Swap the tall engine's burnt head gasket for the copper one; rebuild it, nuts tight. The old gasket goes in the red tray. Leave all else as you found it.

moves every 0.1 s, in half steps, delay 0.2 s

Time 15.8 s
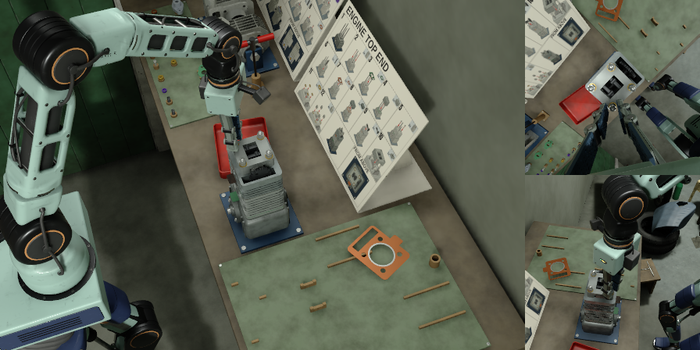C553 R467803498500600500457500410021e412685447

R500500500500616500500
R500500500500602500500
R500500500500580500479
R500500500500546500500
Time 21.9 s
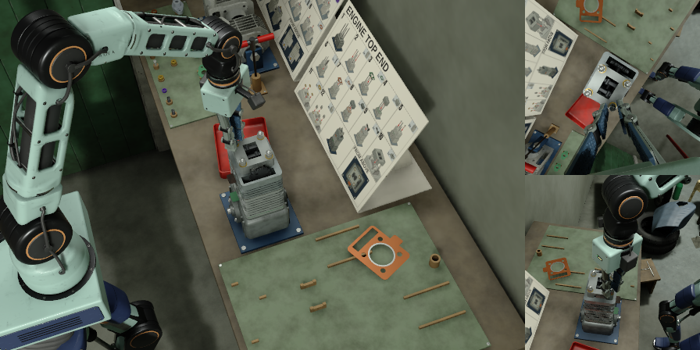C553 R467803498500600500439500421021e411685448

R500500500500602498500
R498498500500582500479
R500500500500546500500
hold
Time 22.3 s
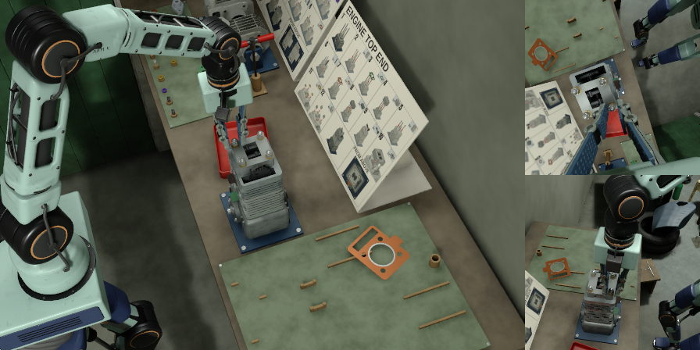C553 R466803498500600500401500490021e409685450

hold
hold
hold
hold
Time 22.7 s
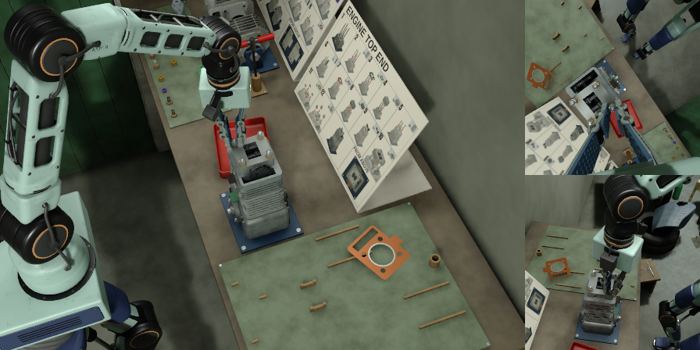C553 R467803498501600500400501503012e409685450

hold
R498500502500450500500
R498500500500400502500
R498500500500382502500
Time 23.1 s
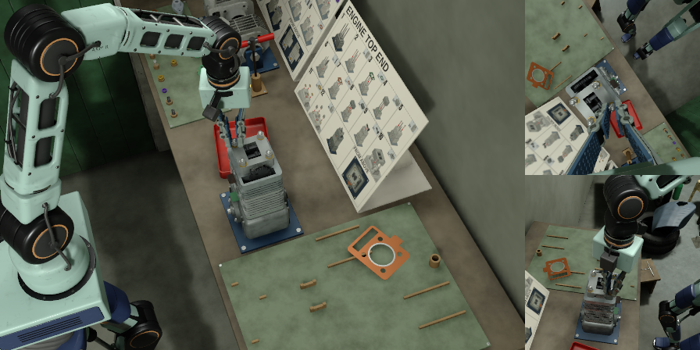C553 R467803498501600500401501489012e409685449

R498500500498380500500
R498500500498378500500e516500483
R500500500500378500500
R500500500500380502500
